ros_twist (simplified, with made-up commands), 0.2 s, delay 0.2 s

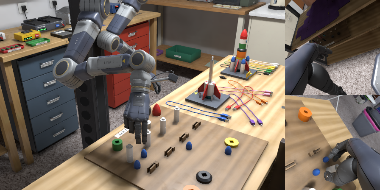R 421 -530 898, 0 0 -100, 26 -96 -1, 32, tips 15 23 125, 23 70 126, 6 70 126, -10 40 66, -21 39 59. L 125 254 651, 0 0 -100, -100 0 0, 96, tips 15 12 123, 21 -106 124, 4 -106 125, -13 -107 122, -28 -104 102. Base. Camera 724 -1224 1428, -36 82 -45, 92 39 -1

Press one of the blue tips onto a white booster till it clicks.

right_twist: {linear: {x: 0.005, y: -0.038, z: -0.066}, angular: {x: 0.00, y: 0.00, z: 0.00}}
right_gripper: {position: 0.032}
right_thumb: {thumb_x: 0.000, thumb_y: 0.000, thumb_z: 0.000}
right_index: {index_x: 0.000, index_y: 0.000, index_z: 0.000}
right_middle: {middle_x: 0.000, middle_y: 0.000, middle_z: 0.000}
right_ring: {ring_x: 0.000, ring_y: 0.000, ring_z: 0.000}
right_little: {little_x: 0.000, little_y: 0.000, little_z: 0.000}
left_twist: {linear: {x: 0.000, y: 0.000, z: 0.000}, angular: {x: 0.00, y: 0.00, z: 0.00}}
left_gripper: {position: 0.096}
left_thumb: {thumb_x: 0.000, thumb_y: 0.000, thumb_z: 0.000}
left_index: {index_x: 0.000, index_y: 0.000, index_z: 0.000}
left_middle: {middle_x: 0.000, middle_y: 0.000, middle_z: 0.000}
left_ring: {ring_x: 0.000, ring_y: 0.000, ring_z: 0.000}
left_little: {little_x: 0.000, little_y: 0.000, little_z: 0.000}
cmd_vel: {linear: {x: 0.000, y: 0.000}, angular: {z: 0.00}}
